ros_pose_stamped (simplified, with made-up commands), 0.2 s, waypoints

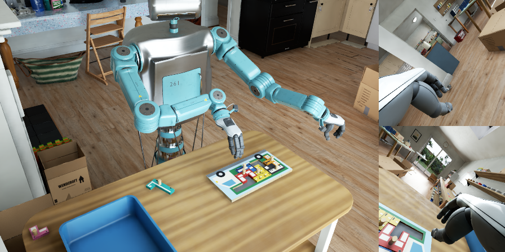R 548 -22 945, 33 -6 -94, 92 -20 33, 25, tips 16 27 124, 21 67 125, 4 67 126. L 634 449 895, -6 22 -97, -33 -92 -19, 25, tips 15 -27 124, 22 -67 125, 4 -67 126. Base. Camera 1288 -710 1706, -71 46 -54, 54 84 0
right_pose: {position: {x: 0.5479, y: -0.0221, z: 0.9446}, orientation: {x: 0.766, y: 0.620, z: 0.108, w: 0.129}}
right_gripper: {position: 0.0251}
right_thumb: {thumb_x: 0.0155, thumb_y: 0.0266, thumb_z: 0.1243}
right_index: {index_x: 0.0214, index_y: 0.0669, index_z: 0.1254}
right_middle: {middle_x: 0.0038, middle_y: 0.0667, middle_z: 0.1258}
left_pose: {position: {x: 0.6336, y: 0.4491, z: 0.8948}, orientation: {x: -0.980, y: 0.165, z: 0.046, w: 0.103}}
left_gripper: {position: 0.0249}
left_thumb: {thumb_x: 0.0154, thumb_y: -0.0269, thumb_z: 0.1245}
left_index: {index_x: 0.0215, index_y: -0.0669, index_z: 0.1254}
left_middle: {middle_x: 0.0036, middle_y: -0.0667, middle_z: 0.1256}
base: {forward: 0.0000, left: 0.0000, turn_left: 0.000}

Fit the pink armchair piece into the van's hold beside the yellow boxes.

right_pose: {position: {x: 0.5364, y: -0.0773, z: 0.9435}, orientation: {x: 0.801, y: 0.576, z: 0.095, w: 0.133}}
right_gripper: {position: 0.0256}
right_thumb: {thumb_x: 0.0155, thumb_y: 0.0263, thumb_z: 0.1243}
right_middle: {middle_x: 0.0039, middle_y: 0.0668, middle_z: 0.1257}
left_pose: {position: {x: 0.6337, y: 0.4491, z: 0.8947}, orientation: {x: -0.980, y: 0.165, z: 0.046, w: 0.104}}
left_gripper: {position: 0.0254}
left_thumb: {thumb_x: 0.0151, thumb_y: -0.0266, thumb_z: 0.1244}
left_index: {index_x: 0.0215, index_y: -0.0663, index_z: 0.1253}
left_middle: {middle_x: 0.0037, middle_y: -0.0662, middle_z: 0.1256}
